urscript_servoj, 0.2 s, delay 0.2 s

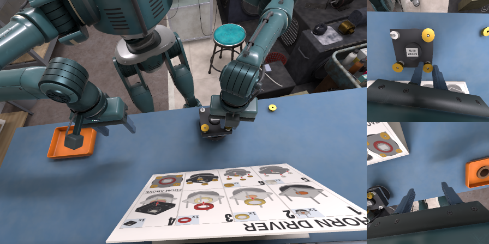R joints 102 47 -93 110 -81 93 -97, 426 -189 163, 0 -1 -100, -36 -93 1, 68. L joints 85 25 -83 81 84 -94 -157, 523 106 91, 0 0 -100, 55 84 0, 24. Torso joints 390. Base. Camera 705 -56 587, -45 8 -89, 41 90 -13
servoj([1.7854, 0.8277, -1.6208, 1.9181, -1.4051, 1.6288, -1.6865]) # right
rq_move(98) # right
servoj([1.4759, 0.4388, -1.4483, 1.4211, 1.4735, -1.6392, -2.7485]) # left
rq_move(200) # left
set_torso([0.390])
set_base([0.000, 0.000, 0.0000])

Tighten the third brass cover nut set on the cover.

rq_move(165) # left
